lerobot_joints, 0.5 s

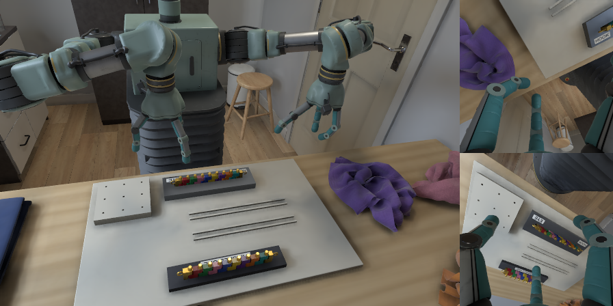R joints 99 23 -76 114 -122 128 138, 401 -59 158, 0 1 -100, 1 100 1, 132, tips 0 -75 147, 64 37 147, -64 37 147. L joints 115 62 -98 111 -116 122 -83, 427 334 162, 0 0 -100, -1 -100 0, 86, tips 0 111 126, 18 -10 146, -18 -10 147. Torso joints 243. Base. Camera 987 -84 584, -75 24 -62, 26 96 6
{"right_j1.pos": 98.5, "right_j2.pos": 23.0, "right_j3.pos": -75.6, "right_j4.pos": 113.8, "right_j5.pos": -121.6, "right_j6.pos": 128.1, "right_j7.pos": 138.2, "right_grip.pos": 93, "right_thumb_x.pos": 0.0, "right_thumb_y.pos": -74.5, "right_thumb_z.pos": 147.0, "right_index_x.pos": 63.9, "right_index_y.pos": 36.9, "right_index_z.pos": 147.1, "right_middle_x.pos": -63.7, "right_middle_y.pos": 37.0, "right_middle_z.pos": 147.1, "left_j1.pos": 114.9, "left_j2.pos": 61.6, "left_j3.pos": -97.8, "left_j4.pos": 110.8, "left_j5.pos": -116.2, "left_j6.pos": 122.4, "left_j7.pos": -83.3, "left_grip.pos": 60, "left_thumb_x.pos": 0.0, "left_thumb_y.pos": 111.4, "left_thumb_z.pos": 126.1, "left_index_x.pos": 18.1, "left_index_y.pos": -10.0, "left_index_z.pos": 146.5, "left_middle_x.pos": -18.0, "left_middle_y.pos": -10.4, "left_middle_z.pos": 146.9, "t1.pos": 243.4, "forward.pos": 0.0, "left.pos": 0.0, "turn_left.pos": 0.0}

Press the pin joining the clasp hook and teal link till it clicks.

{"right_j1.pos": 101.4, "right_j2.pos": 36.8, "right_j3.pos": -75.4, "right_j4.pos": 120.1, "right_j5.pos": -118.0, "right_j6.pos": 129.9, "right_j7.pos": 130.4, "right_grip.pos": 100, "right_thumb_x.pos": 0.0, "right_thumb_y.pos": -82.2, "right_thumb_z.pos": 146.2, "right_index_x.pos": 70.7, "right_index_y.pos": 41.1, "right_index_z.pos": 146.5, "right_middle_x.pos": -70.9, "right_middle_y.pos": 41.0, "right_middle_z.pos": 146.4, "left_j1.pos": 114.9, "left_j2.pos": 61.6, "left_j3.pos": -97.9, "left_j4.pos": 110.7, "left_j5.pos": -116.2, "left_j6.pos": 122.4, "left_j7.pos": -83.4, "left_grip.pos": 61, "left_thumb_x.pos": 0.0, "left_thumb_y.pos": 112.6, "left_thumb_z.pos": 125.4, "left_index_x.pos": 19.0, "left_index_y.pos": -10.2, "left_index_z.pos": 146.7, "left_middle_x.pos": -19.0, "left_middle_y.pos": -10.4, "left_middle_z.pos": 147.5, "t1.pos": 243.4, "forward.pos": 0.0, "left.pos": 0.0, "turn_left.pos": 0.0}
